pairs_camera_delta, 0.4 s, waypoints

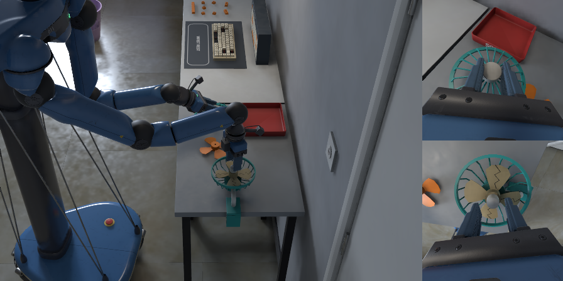R 79 77 1942, -1 74 67, 41 62 -67, 45. L 15 -136 2228, 76 20 61, 38 63 -68, 33. Camera 2251, 1 -74 -67

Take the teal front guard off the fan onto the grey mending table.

R: position x=+0 y=+0 z=+0 rotation rx=+0.0 ry=+0.0 rz=+0.0 | L: position x=-10 y=+0 z=+66 rotation rx=+0.4 ry=-4.5 rz=-4.0 grip=-33
